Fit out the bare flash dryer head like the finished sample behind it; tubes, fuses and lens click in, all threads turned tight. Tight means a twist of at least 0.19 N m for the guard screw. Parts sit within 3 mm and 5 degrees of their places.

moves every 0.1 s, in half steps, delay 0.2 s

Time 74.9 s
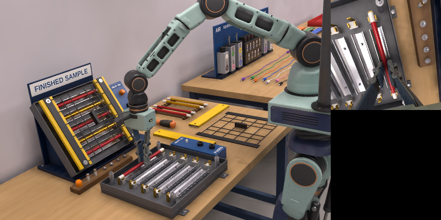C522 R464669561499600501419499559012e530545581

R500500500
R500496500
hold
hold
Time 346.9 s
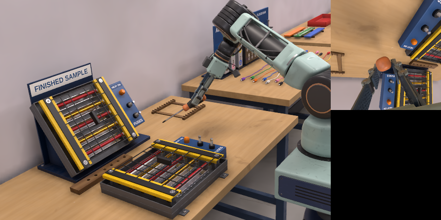C522 R516638621447585497507500400033e541551540

R495468461502462487500e485494488
R491472463503462489500e488494488
R492476468504464491500e490494487
R491476470505464492500e490496487
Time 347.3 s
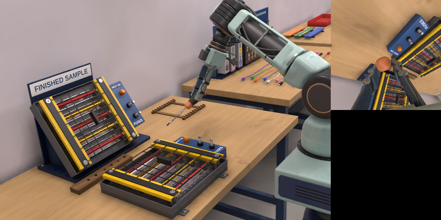C522 R516631612459590485534500406033e538548536

R490478473505464492500
R489482474505464492500
R487484475505464492500
R485484476505462492500
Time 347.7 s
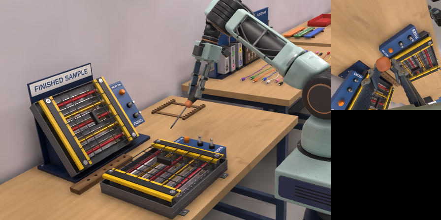C522 R514626606470593479559501419033e536547533

R485484479507464493500
R486486481509464495500
R487486482507464496500
R485488483507464496500
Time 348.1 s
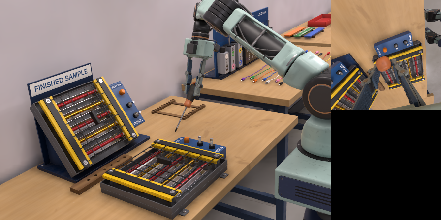C522 R510622601481595477579500438033e533546530

R483490484509464495500
R484490486510464496500e479498478
R484490486508464498500
R483492487508464498500
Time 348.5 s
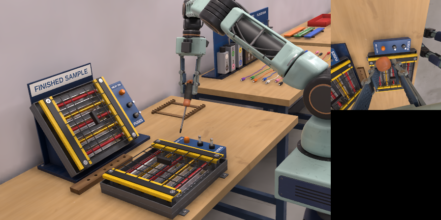C522 R507620597491597479593500463033e529545525

R484492489511462498500
R484492489511462498500
R485492491509464499500
R483492492509464499500
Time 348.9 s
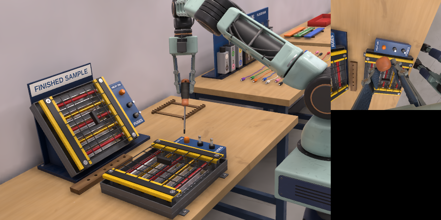C522 R504618595498599484600500490033e526543520

R483494492510464501500
R483494492509464504500
R483494492509464504500
R484494493509464504500e494486471
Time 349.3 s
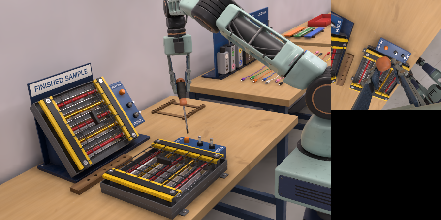C522 R500616593502600492598500518033e525539514

R483494492509464504500
R484496493509464504500
R485496495509462504500
R483496496508462505500
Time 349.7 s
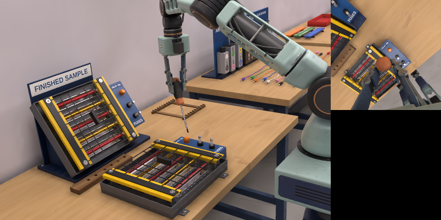C522 R496615591500600499590500544033e524536508

R483496496509464506500
R483496496507464507500
R484496493507464507500
R485498495507464507500
